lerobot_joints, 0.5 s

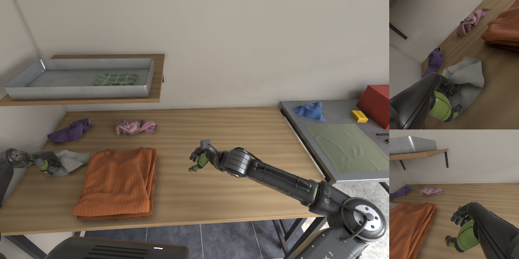R joints 119 61 -102 122 78 -50 95, 480 -125 195, 11 64 -76, 99 -17 -1, 36, tips 15 22 125, 21 72 125, 4 72 125, -12 73 121, -27 75 109. L joints 76 54 -65 46 91 -58 -26, 628 503 16, 4 0 -100, -98 20 -4, 28, tips 15 -26 124, 21 -68 126, 4 -68 125, -12 -69 122, -27 -71 109. Torso joints 272. Base. Camera -16 -94 777, 76 -5 -65, -6 -100 1
{"right_j1.pos": 118.8, "right_j2.pos": 60.7, "right_j3.pos": -102.0, "right_j4.pos": 121.9, "right_j5.pos": 78.3, "right_j6.pos": -50.1, "right_j7.pos": 94.6, "right_grip.pos": 37, "right_thumb_x.pos": 15.2, "right_thumb_y.pos": 21.5, "right_thumb_z.pos": 124.7, "right_index_x.pos": 21.1, "right_index_y.pos": 72.1, "right_index_z.pos": 125.5, "right_middle_x.pos": 4.2, "right_middle_y.pos": 72.0, "right_middle_z.pos": 125.3, "right_ring_x.pos": -12.4, "right_ring_y.pos": 72.8, "right_ring_z.pos": 121.5, "right_little_x.pos": -27.4, "right_little_y.pos": 74.7, "right_little_z.pos": 109.5, "left_j1.pos": 76.5, "left_j2.pos": 54.2, "left_j3.pos": -65.3, "left_j4.pos": 45.9, "left_j5.pos": 90.7, "left_j6.pos": -58.0, "left_j7.pos": -26.1, "left_grip.pos": 29, "left_thumb_x.pos": 14.6, "left_thumb_y.pos": -25.6, "left_thumb_z.pos": 124.1, "left_index_x.pos": 20.7, "left_index_y.pos": -68.5, "left_index_z.pos": 125.7, "left_middle_x.pos": 4.3, "left_middle_y.pos": -68.4, "left_middle_z.pos": 125.1, "left_ring_x.pos": -12.3, "left_ring_y.pos": -68.6, "left_ring_z.pos": 121.6, "left_little_x.pos": -27.3, "left_little_y.pos": -71.0, "left_little_z.pos": 109.2, "t1.pos": 271.8, "forward.pos": 0.0, "left.pos": 0.0, "turn_left.pos": 0.0}

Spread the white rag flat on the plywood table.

{"right_j1.pos": 118.8, "right_j2.pos": 60.7, "right_j3.pos": -101.9, "right_j4.pos": 121.9, "right_j5.pos": 78.3, "right_j6.pos": -50.1, "right_j7.pos": 94.6, "right_grip.pos": 37, "right_thumb_x.pos": 15.1, "right_thumb_y.pos": 21.4, "right_thumb_z.pos": 124.7, "right_index_x.pos": 21.2, "right_index_y.pos": 72.5, "right_index_z.pos": 125.5, "right_middle_x.pos": 4.2, "right_middle_y.pos": 71.9, "right_middle_z.pos": 125.4, "right_ring_x.pos": -12.4, "right_ring_y.pos": 73.1, "right_ring_z.pos": 121.5, "right_little_x.pos": -27.3, "right_little_y.pos": 74.6, "right_little_z.pos": 109.5, "left_j1.pos": 76.6, "left_j2.pos": 53.0, "left_j3.pos": -65.4, "left_j4.pos": 44.1, "left_j5.pos": 90.3, "left_j6.pos": -57.9, "left_j7.pos": -26.7, "left_grip.pos": 0, "left_thumb_x.pos": 17.5, "left_thumb_y.pos": -53.1, "left_thumb_z.pos": 115.0, "left_index_x.pos": 20.6, "left_index_y.pos": -52.6, "left_index_z.pos": 121.1, "left_middle_x.pos": 4.3, "left_middle_y.pos": -60.9, "left_middle_z.pos": 122.9, "left_ring_x.pos": -12.3, "left_ring_y.pos": -61.5, "left_ring_z.pos": 121.6, "left_little_x.pos": -27.4, "left_little_y.pos": -63.9, "left_little_z.pos": 109.2, "t1.pos": 271.7, "forward.pos": -0.1, "left.pos": 0.0, "turn_left.pos": 0.0}
